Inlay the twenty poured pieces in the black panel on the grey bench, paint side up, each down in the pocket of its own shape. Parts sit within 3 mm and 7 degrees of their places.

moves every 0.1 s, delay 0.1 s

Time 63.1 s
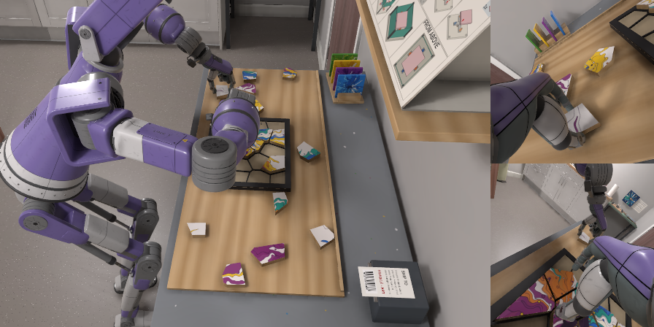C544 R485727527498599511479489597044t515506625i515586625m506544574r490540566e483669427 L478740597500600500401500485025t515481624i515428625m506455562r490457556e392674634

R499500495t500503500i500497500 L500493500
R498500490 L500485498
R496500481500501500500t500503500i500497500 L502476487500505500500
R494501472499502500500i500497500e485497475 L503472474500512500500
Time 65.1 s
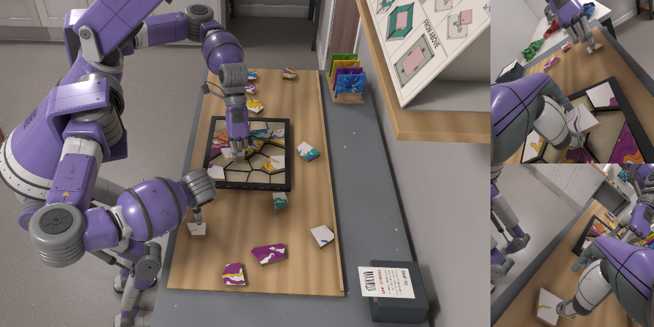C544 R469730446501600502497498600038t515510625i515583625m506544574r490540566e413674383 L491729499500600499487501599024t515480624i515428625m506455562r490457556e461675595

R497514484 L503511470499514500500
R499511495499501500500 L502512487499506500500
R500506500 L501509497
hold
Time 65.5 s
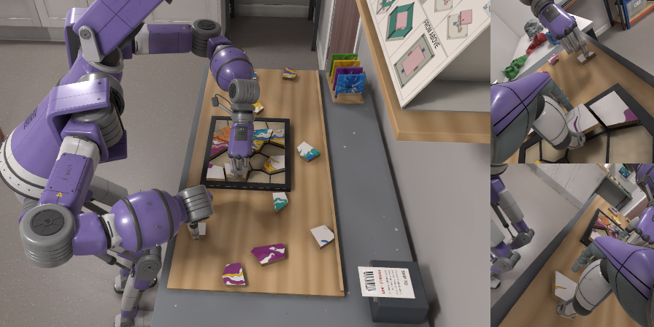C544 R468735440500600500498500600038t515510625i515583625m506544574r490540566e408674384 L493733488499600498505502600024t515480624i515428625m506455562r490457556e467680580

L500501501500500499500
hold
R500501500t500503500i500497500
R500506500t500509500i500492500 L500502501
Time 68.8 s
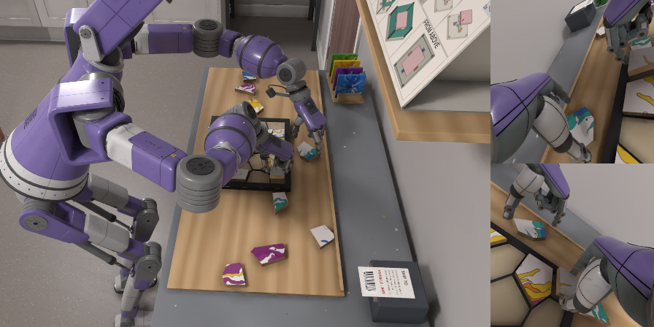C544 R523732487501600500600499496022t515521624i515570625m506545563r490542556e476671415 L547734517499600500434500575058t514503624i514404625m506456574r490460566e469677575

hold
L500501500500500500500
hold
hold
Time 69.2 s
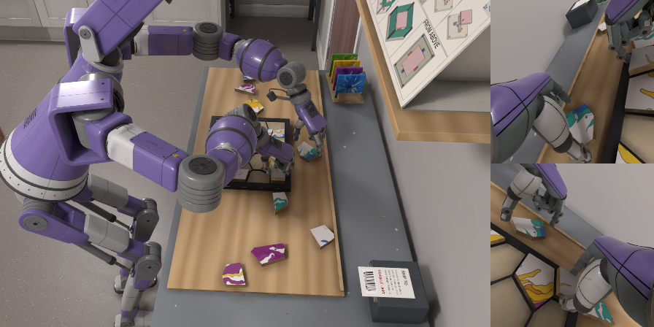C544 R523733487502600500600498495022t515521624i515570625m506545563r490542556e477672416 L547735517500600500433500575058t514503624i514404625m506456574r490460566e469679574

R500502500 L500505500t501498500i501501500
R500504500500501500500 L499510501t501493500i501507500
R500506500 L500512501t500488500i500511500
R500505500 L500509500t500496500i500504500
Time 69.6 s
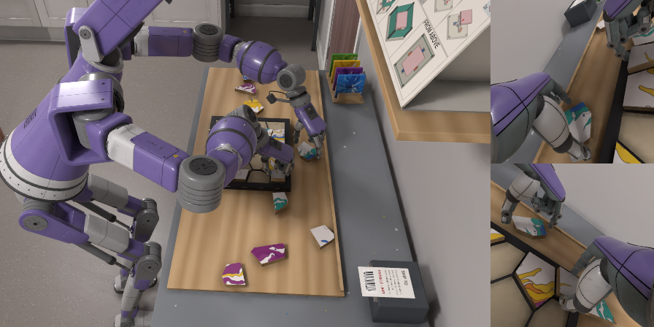C544 R523735487502600500600498494022t515521624i515570625m506545563r490542556e477673416 L547739518500600500434500575049t515497624i515411625m506456574r490460566e469681573

R500504500 L500505499t500499500i500501500
R500503500 Lt500497500i500503500
R500502500 Li500505500
Lt500499500i500501500
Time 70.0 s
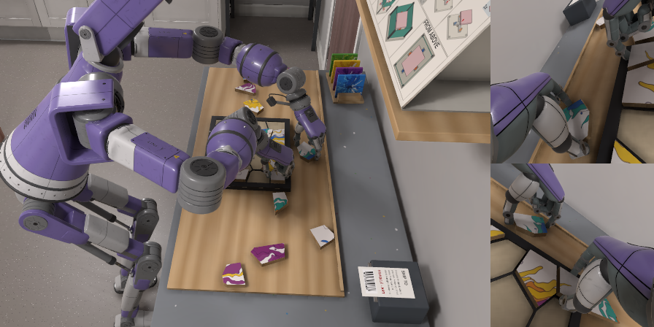C544 R523736487502600500600498494022t515521624i515570625m506545563r490542556e477674416 L547740517500600500434500575044t515494624i515414625m506456574r490460566e469682573

Lt500499500i500501500
Lt500495500i500506500m500500499r500500499
Rt500508499i501492498r500501500 L500499500t500490500i500511500m500500497r500500497
R500501500t500503500i500497500 L500493500t501488500i501512500
Rt500499500i500501500r500499500 L498484502t501487499m500500497r500500497
Rt500499500i500502500r500499500 L488475508500495500500i501511499m500500497r500500497
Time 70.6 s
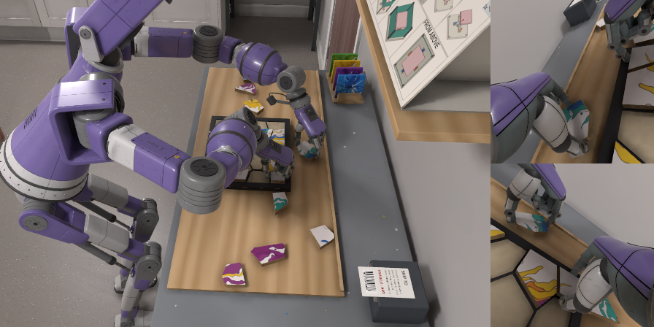C544 R523736487502600500600498494023t515519624i515571625m506545563r490543556e477674416 L547737518500600500434500575041t515492625i515416626m506456571r490460563e469680574

Rt500499500i500502500 L474472516500489500500m500500497
R500497500t500498500i500503500 L460480524500483500500m500500497r500500497e481468554
R500492499t500494500i500508500m500500502r500500502 L450491529500479500500
R500485492500497500500t500492500i500510500m500499506r500499505 L445498530500477500500t500489500m500500497r500499497
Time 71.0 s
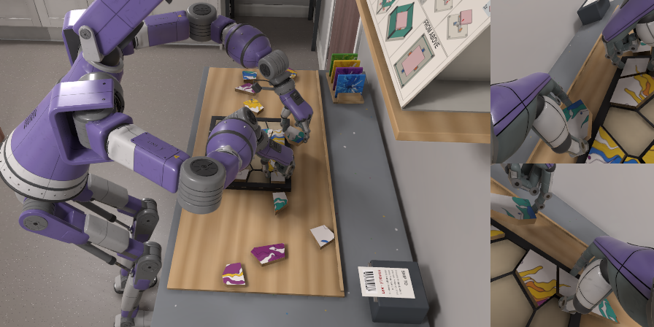C544 R523735487502600500600498494028t515517624i515575625m506545564r490542556e477673416 L532729527501600500419501558041t515492624i515416625m506456567r490460559e461668595

R501482482500495500500t500495500m500498507r500499505 L443500532500476501500
R501486468500491501500m500499507r500499506 L443500532500475501500
R501495458500488501500t500499500m500500505r500499505 L444501532500475501500m500500497r500499499
R502504458500488501500 L447503531500476500500
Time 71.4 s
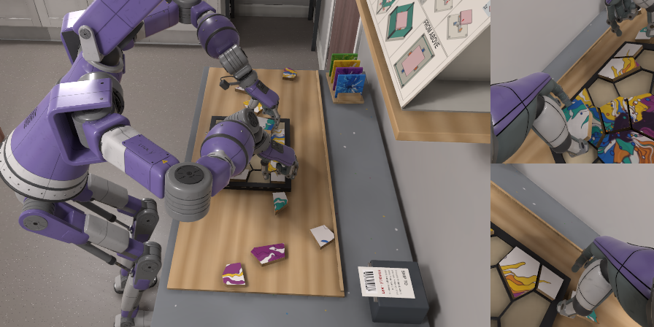C544 R524730475501600500600499506036t515511624i515582625m506543572r490540563e467671405 L508728540501600500403501526041t515492624i515416625m506456565r490459557e448666612

R501512467500491501500m500501502r500500502 L453506527500479500500e475505523
R501514482500495501500r500500501 L469511518500487501500m500499499r500499499e486505511
R500513494500498500500r500500501e496500497 L485514509501494501500
R500508500 L496511503501498501500
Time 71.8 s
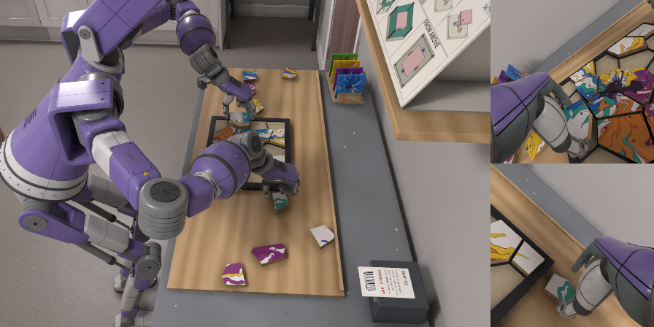C544 R524735466500600500599500515038t515511624i515582625m506544574r490540566e460672399 L494732548502600500400502506042t515492624i515416625m506455562r490457556e441669619

L500505501
hold
R500500500 L500500500500500501500
hold
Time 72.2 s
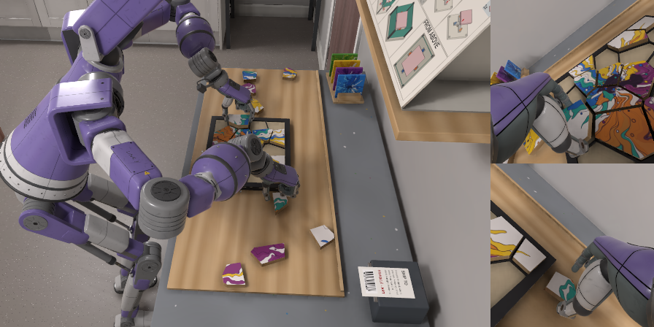C544 R524735466500600500599500515038t515511624i515582625m506544574r490540566e460672399 L494733548501600500400501505042t515492624i515416625m506455562r490457556e441669618

hold
R500505500t500502500i500498500 L500502500500499500500
R500510501t500508500i500492500 L500505500
R500512501t500512500i500488500 L501506500500499500500
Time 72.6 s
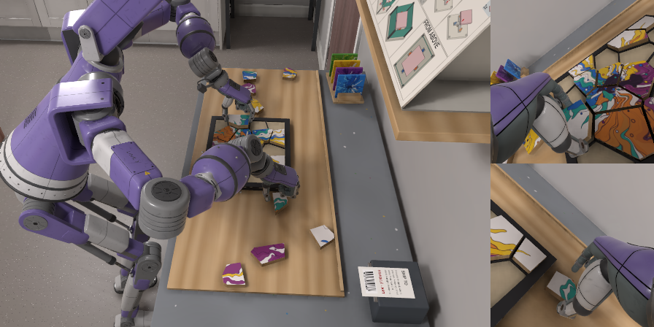C544 R524737466500600500599500515034t515513624i515580625m506544574r490540566e460673399 L494734548501600500400501504042t515492624i515416625m506455562r490457556e441670618

R500509500t500502500i500498500 L501505500
R500505499t501506499i501494499m500500498r500500498 L500504500
Rt500501500i500497500m500499500r500500501 L499504500
Rt500503500m500500501r500500501
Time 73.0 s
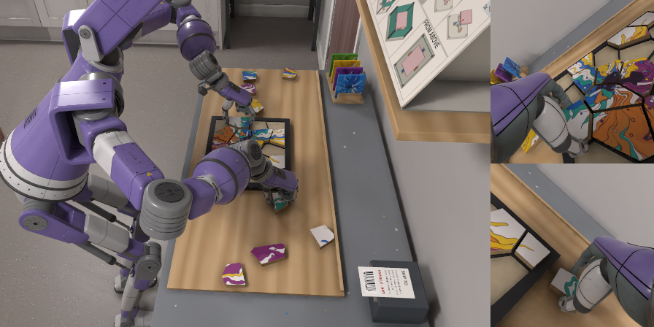C544 R524740466500600500599500515023t515520624i515572625m506544573r490540565e460673400 L494736548501600500400501504042t515492624i515416625m506455562r490457556e441671618

Rt500499500i500501500r500500501
Rt500504499i500497499m499500500r500500499
Rt501508499i501493499m500500497r500500497
R500499500t501512498i501489498 Lt501491500i501508500
R500494500m500500497r500500497 L500500500t500497500i500503500
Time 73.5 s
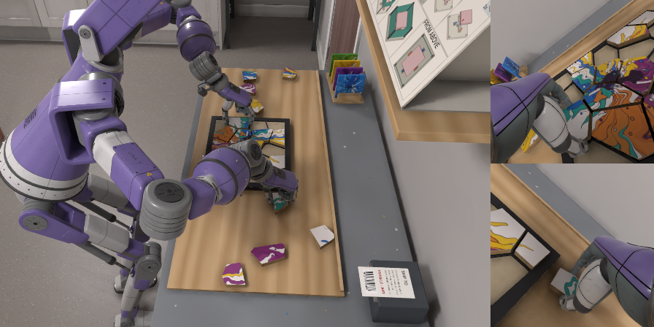C544 R524740466500600500599500515021t515521624i515571625m506544573r490540565e460673399 L494736548501600500400501504042t515492624i515416625m506455562r490457556e441671618

R500488501i501489498m500500497r500500497 L500501500t500501500i500499500
R497479506m500500497r500500497 Lt500501500i500499500
R492474514500501499500m500500497r500500497 L500499500t500502500i500498500
R484478529500501498500t500511498m500500497r500500497 L500493500t500502500i500498500
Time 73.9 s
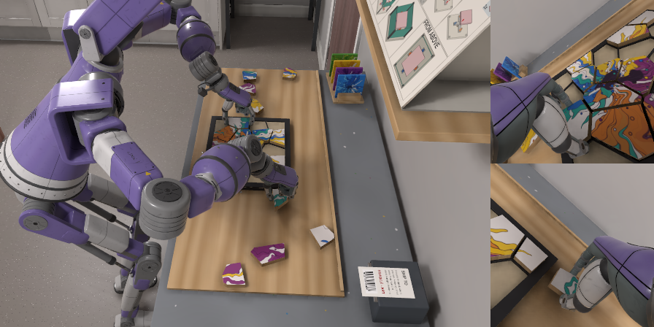C544 R523734467501600500599499515020t515522624i515571625m506544569r490540561e461672400 L494737548501600500400501504044t515494624i515414625m506455562r490457556e441671618

R477486541500502498500e522495518 L502486503500499500500t500506500i500494500m500501502r500501502
R474494548500502497500m500500497r500501498e529497525 L511483518500493500500i500494500m500501506r500501505
R474498548500502497500e532501532 L521485535500486500500i500495500r500501505
R473500548501502497500m500500497r500501498e533503539 L528490547500482500500t500501500m500500506r500501506
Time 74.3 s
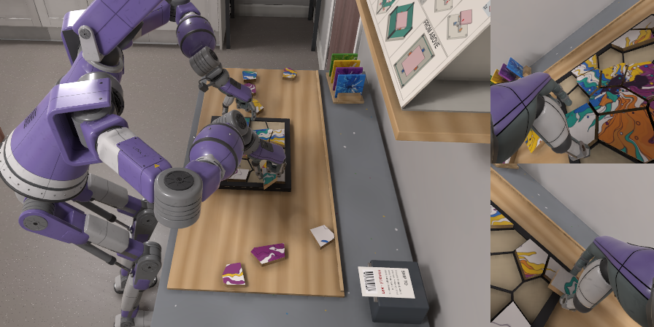C544 R515728482504600500599496513020t515522624i515571625m506544566r490540558e468670406 L496732551501600500400501500051t515498624i515409625m506456565r490458558e440669619

R474500548501502497500 L531496552500480500500m500500506r500501505
R473501549500501497500 L533499556500478500500m500500505r500501504e493499504
R474501548500501497500t501511498m500501499r500502499 L533501555500478500500r500501503e497498502
R473500548500502497500 L533500555500478500500m500500502e503499498
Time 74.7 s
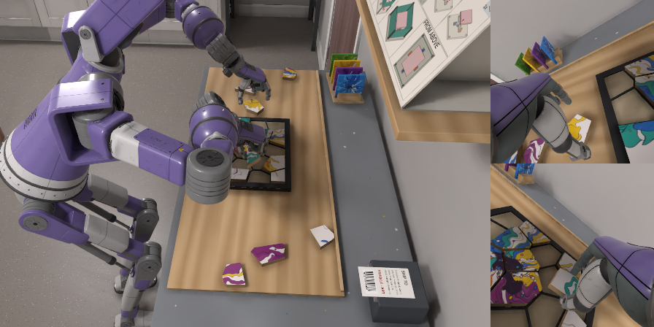C544 R503728505509600501599490510020t515522624i515571625m506544563r490541556e485672430 L510729575500600500405500468053t515499624i515407625m506456573r490460565e435667622

R473501548500502497500 L533501556501478500500r500500501e505501497
R474499548500502497500 L533499555501479499500e509501494
R473500549501502497500e509495571 L533500556501478500500e513502490
R473501548501501497500e502482572 L533501555500478500500e518503486
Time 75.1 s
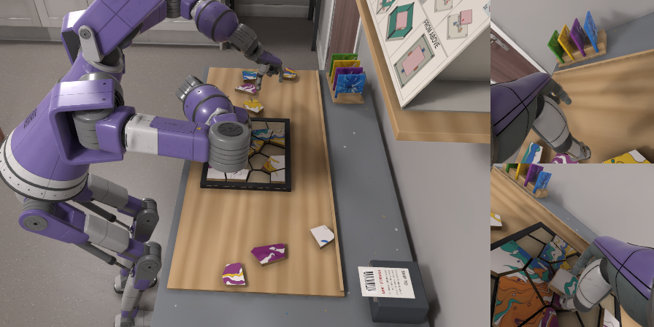C544 R493728522514599501599486507021t515522624i515571625m506545563r490543556e490675451 L522729596500600500418500443053t515499624i515407625m506456574r490460566e437667621

R473501547500501496500e495481572 L533500555501479499500
R476503542500501497500e491494560 L531504551501480499500
R481504534500501498500e489505546 L526509542501483500500
R488508521e492512527 L518514526501489500500
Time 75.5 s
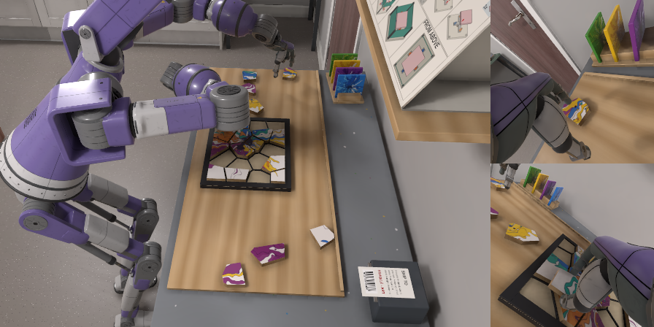C544 R481729544519598501598481504021t515522624i515571625m506545563r490543556e488671484 L536731621500600499442499419053t515499624i515407625m506456574r490460566e449670611

R495510508e496514510 L508515511
R499507501501500500500 L502510502501499499500
hold
hold
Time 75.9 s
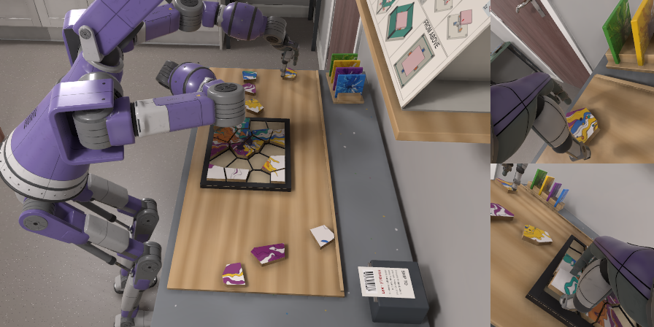C544 R479732547520598501598480504021t515522624i515571625m506545563r490543556e487674486 L539735626500600500448500415053t515499624i515407625m506456574r490460566e452673608

hold
R500502500 L501506500t500498500i500503500
R500504501500501499500 L501511501t500492500i500508500
R500505501 L501512500t500489500i500512500
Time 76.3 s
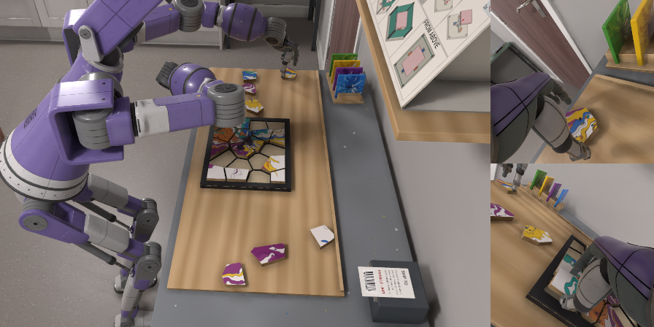C544 R479732547520598501598480504021t515522624i515571625m506545563r490543556e487675486 L540736626500600500448500415053t515499625i515407625m506456574r490460566e452673608

R500505500e500509499 L500509500t500496500i500504500m500500499r500500499
R500505499e500509498 Li500501500m500501500r500500499
R500504500 L500502500t500497500i500502500
Lt500497500r500500501
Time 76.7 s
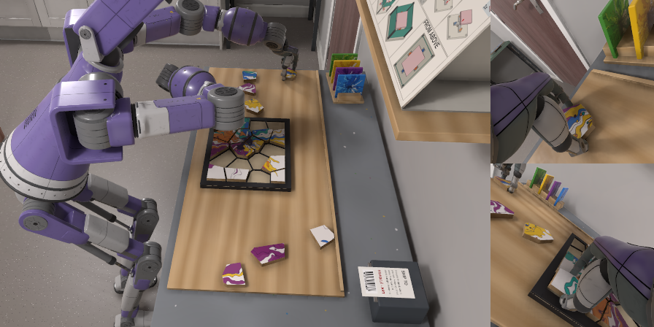C544 R479735547520598501598480503021t515522624i515571625m506545563r490543556e487678487 L540740626500600500448500415041t515492625i515415625m506456574r490460566e452676608

Lr500500501
Lt500499500i500502500m500499500
Lt500495500i500507500m500499498r500500498
Rt502508499i501492498 L500498500t501490499i501511499m500500497r500500497
R500501500t500503500i500497500 L500492500t501489499i501511499m500500497
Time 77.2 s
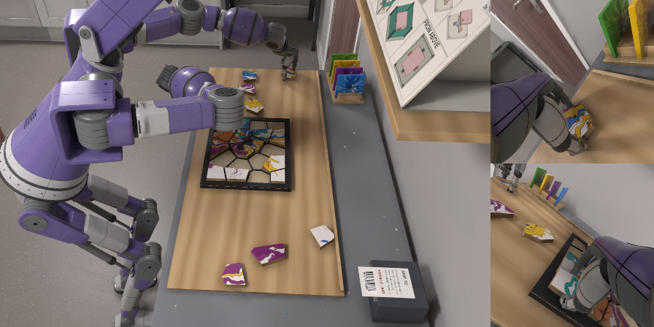C544 R479735547520598501598480503021t515522624i515571625m506545563r490543556e487678487 L540740626500600500448500415038t515490625i515419625m506456573r490460565e452676608

R500502500t500499500i500501500 L499484498500502500500t501487499i501512499m500500497r500500497
Rt500498500i500501500 L497475488500510500500m500500497r500500497
R500501499t500497500i500501500 L493472476500520500500t500487499m500500497
R500494499t500496500i500501500 L491479463500531500500m500500497r500500497e477487522
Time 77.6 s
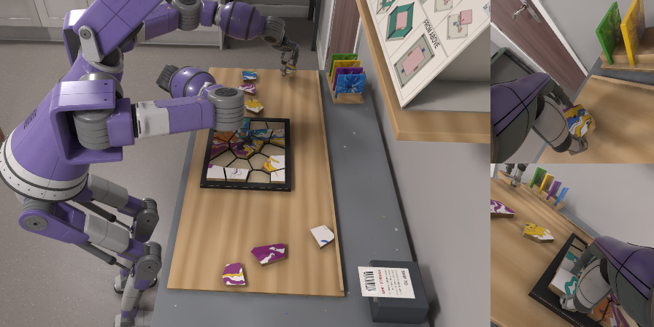C544 R479735547520598501598480503022t515522624i515573625m506545563r490543556e487678487 L539732623500600500439500420036t515489624i515420625m506456569r490460561e450673610

R501488496500497500500t500492500i500505500m500500502r500499502e503483495 L488491455500538500500e477492520
R506486481500486501500t500488500i500511500m500499506r500499505e509468469 L487498451499541500500m500500497r500499497e480496517
R512488463499475502500t500489501i500512500m500498507r500497506e513470433 L487500450499542500500e485499513
R515493450499466503500m500499507r500498507 L487500449500542501500m500500497r500499498
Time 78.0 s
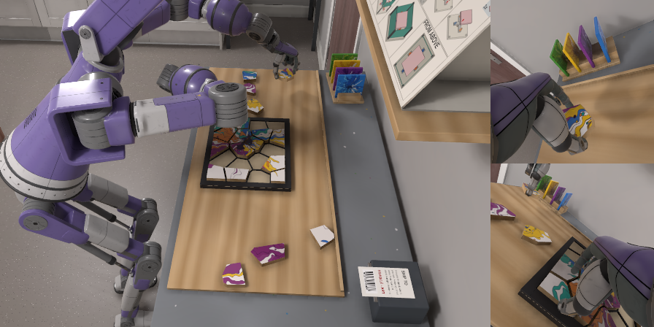C544 R481730540519598504596481522038t515510624i515583626m506543568r490542560e490668473 L533728602501600500404501471036t515489624i515419625m506456566r490459558e439668620

R515498446499463503500m500500506r500499505 L488501451500541501500
R516499443498461503500r500500504e474480378 L488501452499541500500
R516500442498462503500e455481387 L488501453499539500500m500499499r500499499e499503500
R515500445499465502500m500500501e447481409 L489500456499536500500e507504495
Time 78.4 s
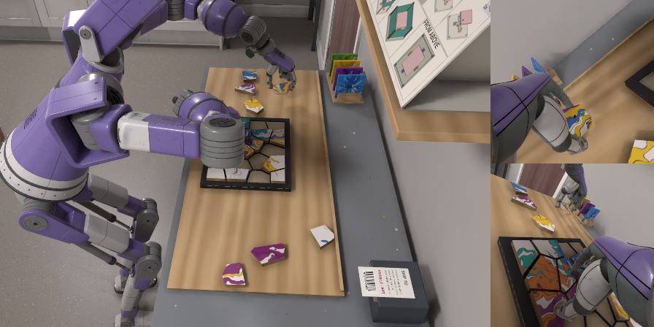C544 R488730517510599509571486569043t515507625i515587626m506543573r490540566e482660425 L528728581501600501404500528036t515489624i515419625m506456564r490458557e438670620

R513500452499471502500e452481439 L491500462499532500500e509505493
R513499457499474502500 L492501466499530501500
R511499466499480501500 L493501473499523500500
R511498474499486500500e483482490 L494501479499518500500
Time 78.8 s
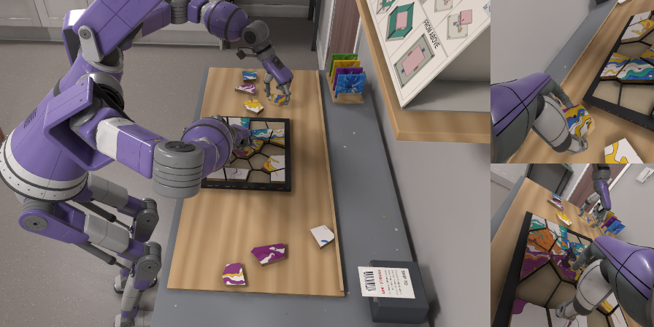C544 R492730499505599511541488591043t515507625i515587626m506543574r490540566e465651407 L525728567501600500424501565036t515489624i515419625m506455563r490458556e442672617

R509499477499489500500e486499489 L495500482500515500500
R507500478499489501500e487511486 L496500483500514500500
R506500479499489501500e487518484 L496500483500514500500
R507501476498488500500e486526483 L495501480500517501500
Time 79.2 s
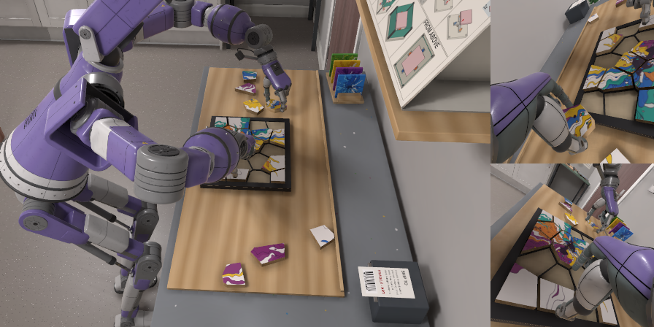C544 R496729489503599511526489596043t515507625i515587626m506543574r490540566e459654401 L523729559501600500440501580036t515489624i515419625m506455563r490458556e445674615

R511501462497483500500e482533481 L493500470500525501500
R515500447497478501500e482531483 L489500459500534500500
R516500438498477501500 L488500452500540500500
R517500437498479500500 L488500450500542500500
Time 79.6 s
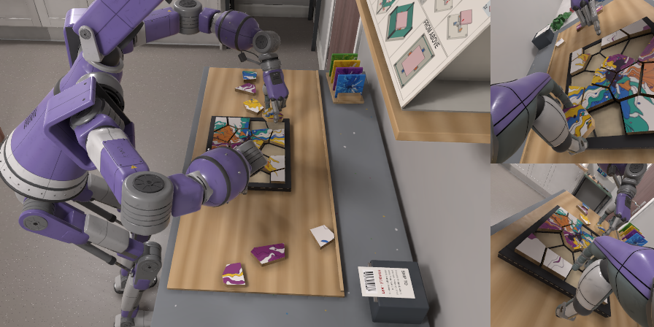C544 R500730473500600508503492600043t515507625i515587626m506543574r490540566e453664395 L520729546500600500473500596036t515489624i515419625m506455563r490458556e451676609

R518500437497482499500 L487500449499542500500e530504453
R518500437496485499500 L487500450499542500500e528500448
R518500438496487500500 L487499451500541500500
R518502439496489500500 L487501452500540500500
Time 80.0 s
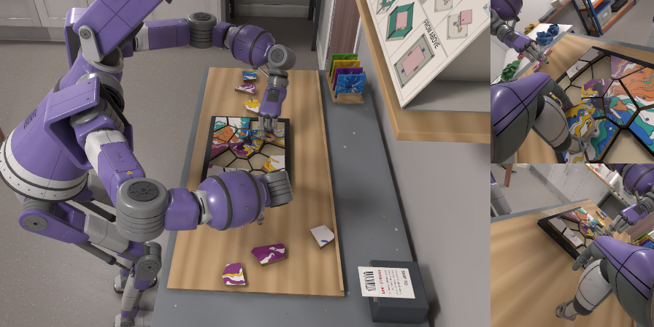C544 R508729446499600505479495598043t515507625i515587626m506543574r490540566e451666393 L514728525499600499533501594036t515489624i515419625m506455563r490458556e464678590

R517505442496491499500 L488503453500539500500
R515510448496492499500 L490506458500535500500
R510514468 L493510473500523499500
R505516486497498500500 L497513488500511499500
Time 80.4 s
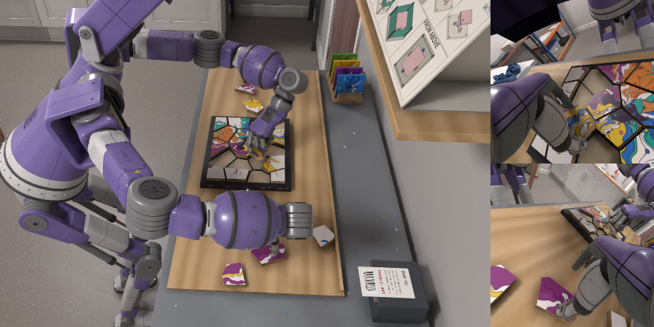C544 R514733422500600502467498594043t515507625i515587626m506543574r490540566e456668396 L510731506499600499578501563036t515489624i515419625m506455563r490458556e471679558

R501510498 L500510498
L500504500
R500501499
hold
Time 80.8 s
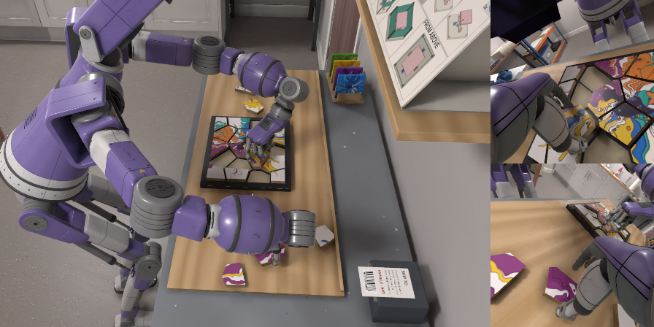C544 R515735422500600500466500594043t515507625i515587626m506543574r490540566e457669397 L509733505499600499580501561036t515489624i515419625m506455563r490458556e471681556

R500501500i500498500
R500505501t500505500i500492500 L500502501
R500510500500499500500t500509500i500489500 L499504502500499500500
R500511500i500495500 L499505501
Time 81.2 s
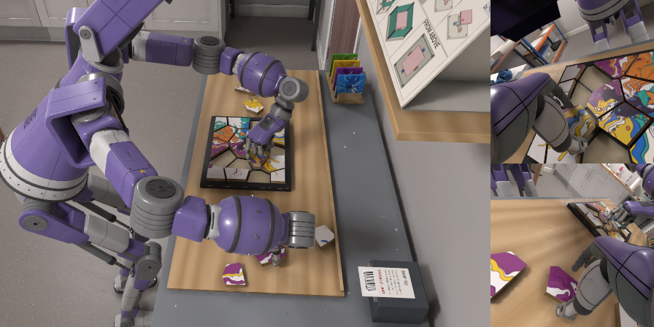C544 R515737422500600500466500594038t515509625i515582626m506543574r490540566e457669397 L509734505500600499579501561036t515489624i515419625m506455563r490458556e471681556

R500509500t500508500i500495500 L500505500
R500505500t500501499i500495499 L500504500
Rt501505499i501489499m500500497r500500497 L500503500
Rt501508499i501487498 L500502500
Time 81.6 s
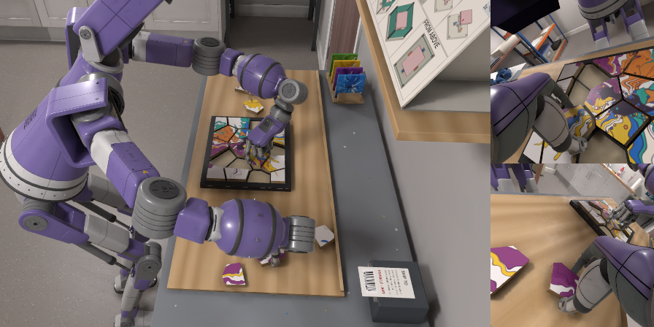C544 R515740422500600500466500594029t515515624i515575625m506543573r490540565e458670398 L509736506499600499579501561036t515489624i515419625m506455563r490458556e471682557

Rt501510499i501490499m500500497r500500497
Rt501513498i501489498m500500497r500500497
Rt501511499m500500497r500500497
R500499500t500512498m500500497 Lt501491499i500509499r500499500
